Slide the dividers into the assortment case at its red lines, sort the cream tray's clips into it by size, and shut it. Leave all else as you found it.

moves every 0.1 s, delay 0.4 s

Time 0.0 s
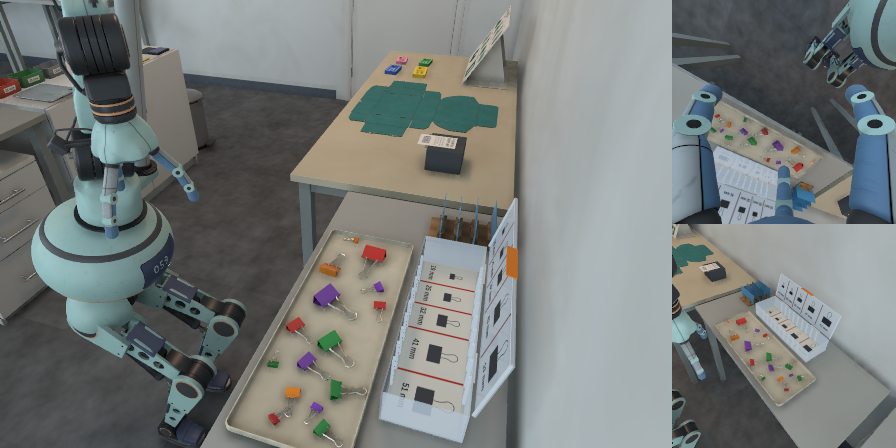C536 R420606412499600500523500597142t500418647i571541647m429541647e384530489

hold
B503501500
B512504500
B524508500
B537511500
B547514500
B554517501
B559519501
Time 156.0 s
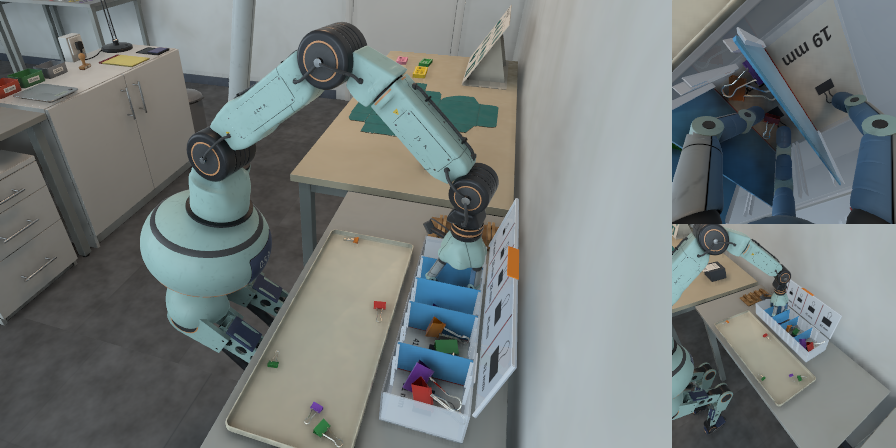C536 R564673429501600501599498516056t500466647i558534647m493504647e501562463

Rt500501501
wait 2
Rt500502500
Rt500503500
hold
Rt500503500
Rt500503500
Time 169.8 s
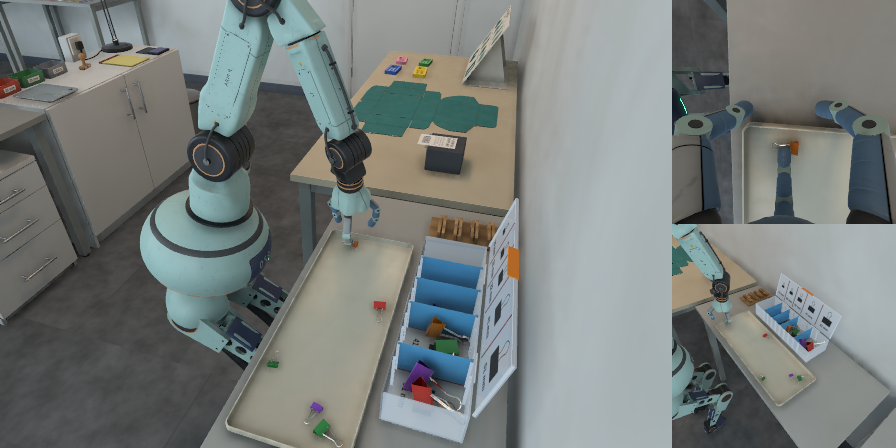C536 R511672483505597523574512434075t500453647i541524646m464521646e469535484

hold
R500498500t500505498i495497497m504498500
R500489499t500511492i490494490m510494492
R500481497500501500500t500512489i489494488m510494491
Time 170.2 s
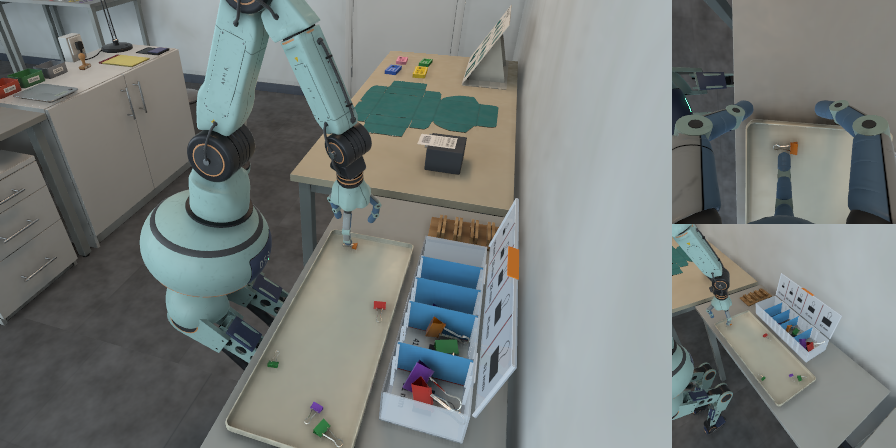C536 R511669484505597523574512434082t500453647i541524646m455526647e466534485

R500486493496506501500t500512489i489494490m512493488
R500496490492512503500t500509493i492495495m510494492
R501503487491514504500t500506497i497498498m503498495
R501506485490515505500i497498499m502499498
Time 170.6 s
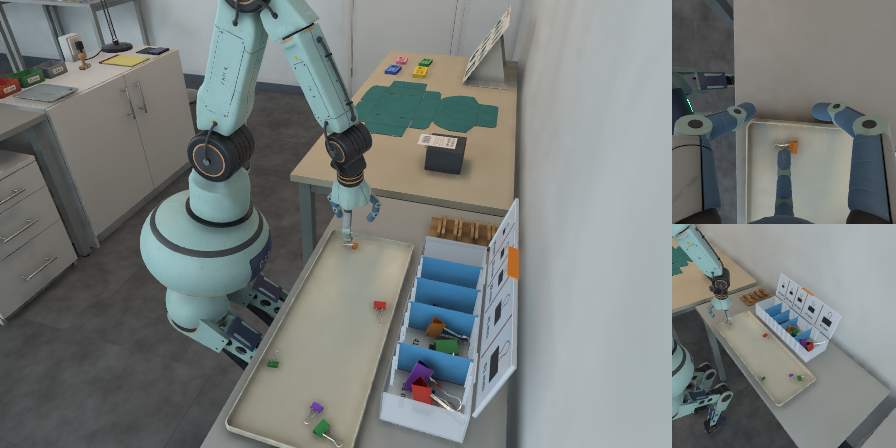C536 R511667484505597524574512434069t500458644i536521643m462522645e464533485

R501508484490515505500t500500502m502499499
R501508485490514504500t500494504i494497497m506496498
R501504490494509502500t500498501i499499500m502499500
R500501497t500503498
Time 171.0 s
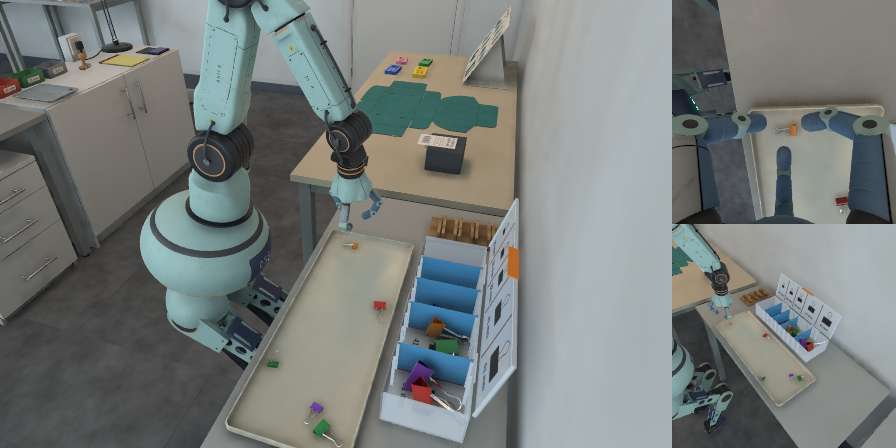C536 R511664479504599514563508423041t500472633i525514633m475515633e460532487

R499500500499501500500t500505497i502501501
hold
hold
hold
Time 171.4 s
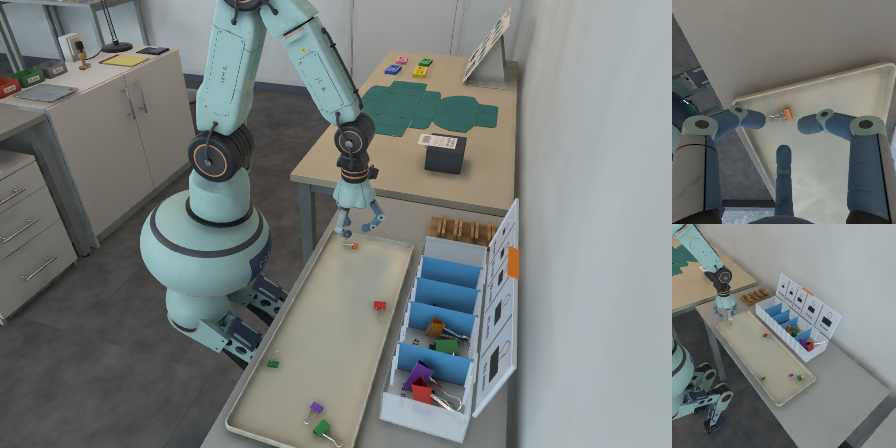C536 R511667473500600501547501412038t500469636i521512631m478513631e463533486

hold
hold
R499500500
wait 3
R500514499500505500500t500505499i496498500m504498500
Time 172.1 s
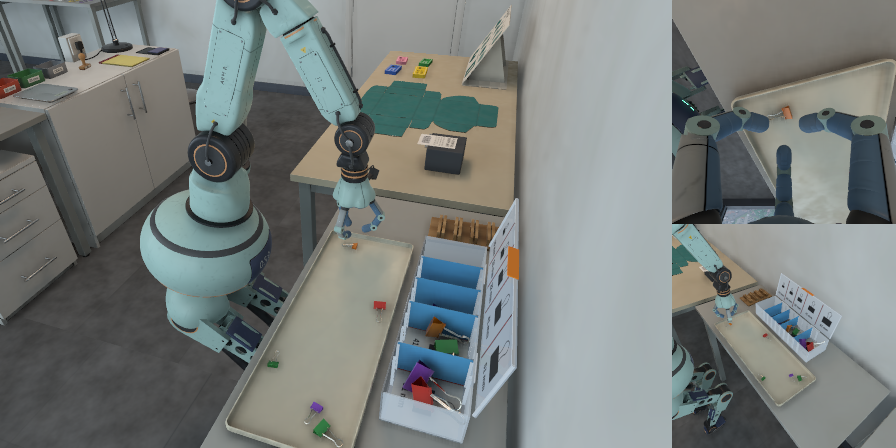C536 R511667473500600500547500411037t500473633i523513632m477513632e463533486

R499527498500509500500
R499527498500508500500t500504500i496498500m504498500
R499520499500506500500t500503500i496497500m504498500
R499512500i496497500m504498500
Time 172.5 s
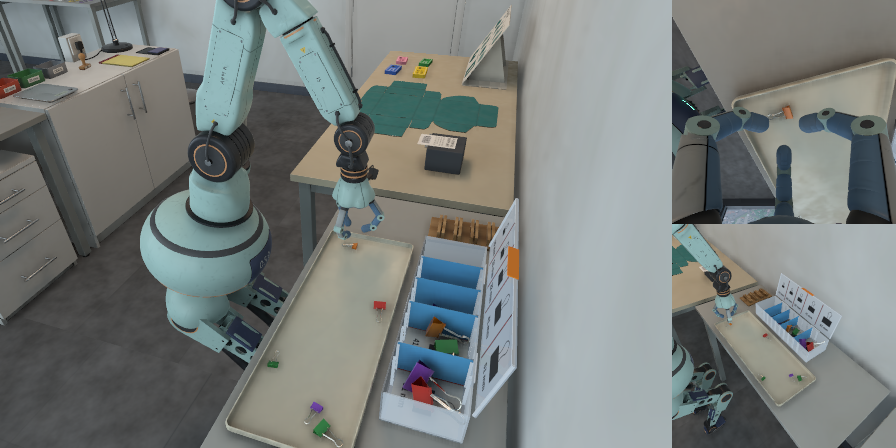C536 R511667473500600500546500411037t500474633i523513632m477513632e463533486

R500507500t500503500i496498500m504497500
Rt500503501i496498500m504497500
R500501501500501500500t500503501i496498500m504497500
R500501501t500504500i496498500m504498500
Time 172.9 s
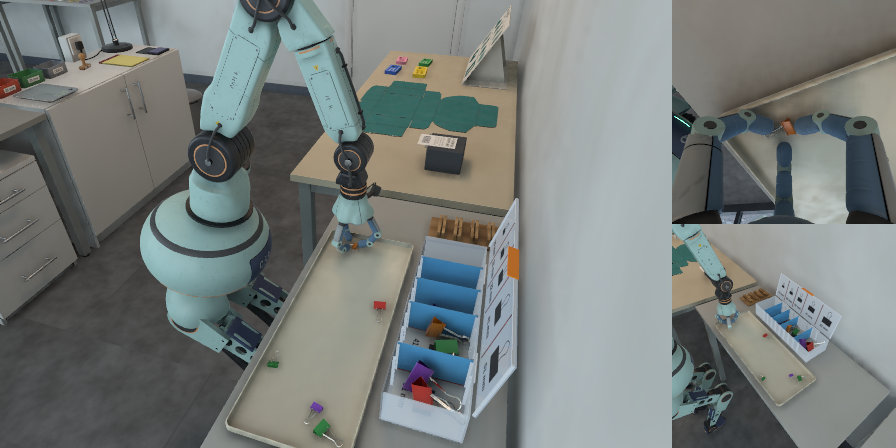C536 R510678472500600500536500407025t500480632i518510633m482511632e473537483

Rt500504500i496498500m504498500
Rt500499500i499500500m500501500
Rt500500499i497498498m503499498
Rt500501498i496498497
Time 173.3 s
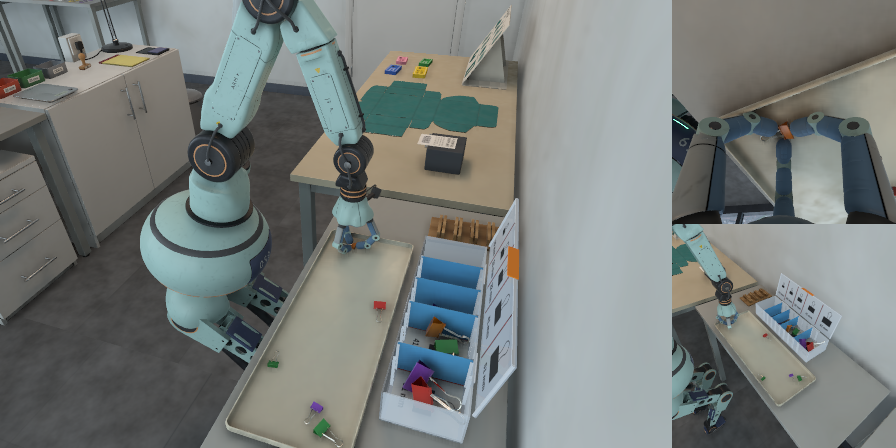C536 R511678472500600500535500406016t500484632i514508632m486508632e475538483

Rt500502499m504498498
R500498500
R502486499
R507474496m502499499
